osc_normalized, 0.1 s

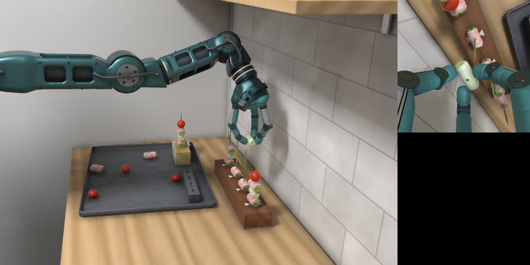R 739 -12 192, 11 0 -99, -49 87 -6, 23, tips 0 -18 151, 18 11 152, -17 10 151. Base. Camera 355 -980 587, 22 91 -35, 97 -24 1

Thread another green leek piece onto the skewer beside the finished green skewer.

[-0.011, -0.004, -0.007, 0.000, 0.000, 0.000, 0.89, 0.000, 0.000, 0.000, 0.000, 0.000, 0.000, 0.000, 0.000, 0.000, 0.000, 0.000, 0.000]
